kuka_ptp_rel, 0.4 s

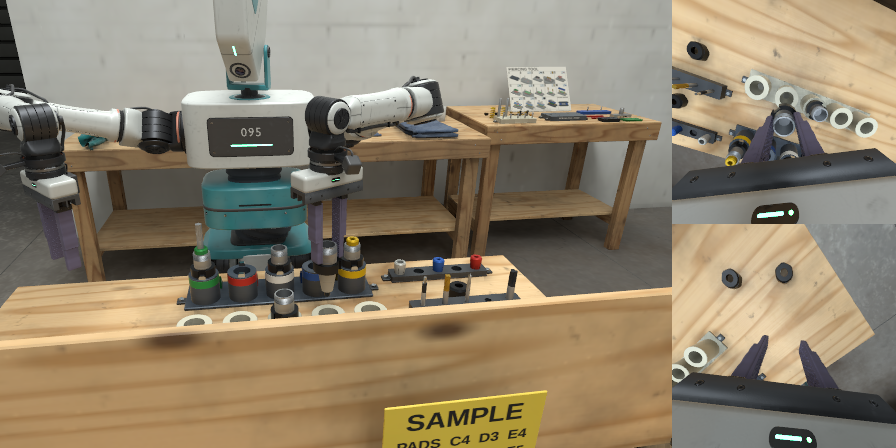R joints 126 65 -117 103 -74 93 -97, 432 -358 176, 0 0 -100, -75 -67 0, 58. L joints 113 27 -103 82 -69 91 -98, 512 140 194, 0 0 -100, 49 -87 0, 37. Torso joints 328. Base. Camera 1347 31 611, -91 14 -39, 14 99 1

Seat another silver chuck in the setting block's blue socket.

L: PTP_REL {A1 1.65, A2 5.09, A3 1.72, A4 13.08, A5 0.30, A6 -0.47, A7 -7.57}
L: GRIP(0.5)
